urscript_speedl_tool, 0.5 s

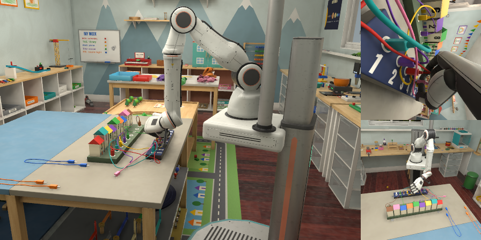R -94 533 1514, 25 63 74, -92 -9 39, 0, tips 21 53 154, 26 80 157, 9 64 89, -14 61 80, -32 60 72. Base. Camera 1338, 0 28 96, 100 -2 0

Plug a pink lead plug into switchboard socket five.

speedl(in_tool([0.020, -0.002, 0.015, 0.00, 0.00, 0.00]), a=5)
rq_move(255)
set_thumb([0.001, 0.002, 0.000])
set_index([0.000, 0.000, 0.000])
set_middle([0.000, 0.000, 0.000])
set_ring([0.000, 0.000, 0.000])
set_little([0.000, 0.000, 0.000])
set_base([0.000, 0.000, 0.000])
